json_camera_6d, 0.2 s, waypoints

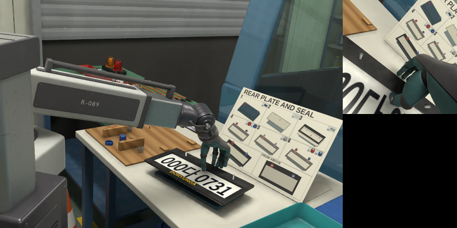R 132 174 1278, -11 94 33, 68 -17 71, 45, tips 15 16 122, 21 77 123, 4 76 123, -13 76 119, -28 75 108. Base. Camera 1444, 8 -94 -34
{"arm": {"position": [0.132, 0.174, 1.278], "rotation": [-0.725, -0.305, 0.617, 0.679, -0.168, 0.715], "gripper": 0.045, "thumb": [0.015, 0.016, 0.122], "index": [0.021, 0.077, 0.123], "middle": [0.004, 0.076, 0.123], "ring": [-0.013, 0.076, 0.119], "little": [-0.028, 0.075, 0.108]}, "base": [0.000, 0.000, 0.000]}

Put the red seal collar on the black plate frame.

{"arm": {"position": [0.132, 0.173, 1.278], "rotation": [-0.725, -0.305, 0.617, 0.679, -0.167, 0.715], "gripper": 0.048, "thumb": [0.015, 0.015, 0.122], "index": [0.021, 0.079, 0.123], "middle": [0.004, 0.079, 0.123], "ring": [-0.013, 0.079, 0.119], "little": [-0.028, 0.080, 0.107]}, "base": [0.000, 0.000, 0.000]}
